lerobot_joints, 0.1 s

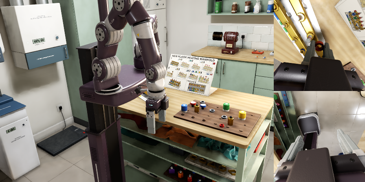R joints 13 15 18 128 0 18 -13, 329 -248 269, 0 0 -100, 0 -100 0, 94. L joints 108 46 27 64 0 39 7, -92 668 198, -2 7 -100, 91 42 1, 24. Torso joints 908. Base. Camera 693 -1024 759, -46 81 -37, 88 48 -6
{"right_j1.pos": 12.7, "right_j2.pos": 15.3, "right_j3.pos": 18.1, "right_j4.pos": 128.3, "right_j5.pos": 0.2, "right_j6.pos": 18.4, "right_j7.pos": -12.9, "right_grip.pos": 100, "left_j1.pos": 107.7, "left_j2.pos": 45.9, "left_j3.pos": 26.9, "left_j4.pos": 64.1, "left_j5.pos": 0.0, "left_j6.pos": 39.0, "left_j7.pos": 7.1, "left_grip.pos": 26, "t1.pos": 908.4, "forward.pos": 0.0, "left.pos": 0.0, "turn_left.pos": 0.0}

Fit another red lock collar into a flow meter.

{"right_j1.pos": 12.7, "right_j2.pos": 15.3, "right_j3.pos": 18.1, "right_j4.pos": 128.3, "right_j5.pos": 0.1, "right_j6.pos": 18.4, "right_j7.pos": -12.7, "right_grip.pos": 100, "left_j1.pos": 112.8, "left_j2.pos": 51.8, "left_j3.pos": 22.3, "left_j4.pos": 57.1, "left_j5.pos": 0.1, "left_j6.pos": 44.2, "left_j7.pos": 2.3, "left_grip.pos": 0, "t1.pos": 908.4, "forward.pos": -0.1, "left.pos": 0.0, "turn_left.pos": 0.0}
